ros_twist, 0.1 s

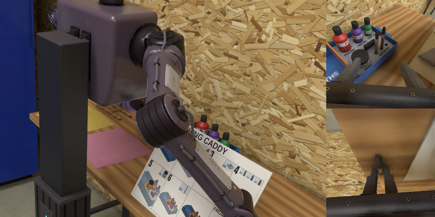R 167 -588 18, 57 -2 -82, 4 100 0, 13. L 333 45 180, 46 -70 -55, -83 -55 0, 80. Base. Camera -707 -1033 846, 64 66 -39, 74 -67 8

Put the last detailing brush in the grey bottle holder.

right_twist: {linear: {x: -0.003, y: -0.016, z: 0.015}, angular: {x: 0.00, y: 0.00, z: 0.00}}
right_gripper: {position: 0.006}
left_twist: {linear: {x: 0.000, y: 0.000, z: 0.000}, angular: {x: 0.00, y: 0.00, z: 0.00}}
left_gripper: {position: 0.080}
cmd_vel: {linear: {x: 0.000, y: 0.000}, angular: {z: 0.00}}
